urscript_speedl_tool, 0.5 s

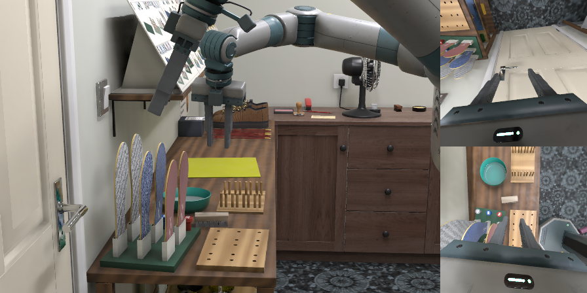R -6 369 1680, -1 96 28, 97 7 -21, 34. L -110 188 1192, -42 90 6, -4 4 -100, 81. Base. Camera 1446, 0 22 98, 100 1 0

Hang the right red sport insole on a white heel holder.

speedl(in_tool([0.168, 0.101, 0.101, -0.06, -0.18, -0.01]), a=5) # right
rq_move(188) # right
speedl(in_tool([0.001, -0.002, -0.001, 0.00, 0.00, 0.00]), a=5) # left
rq_move(94) # left
set_base([0.000, 0.000, 0.000])
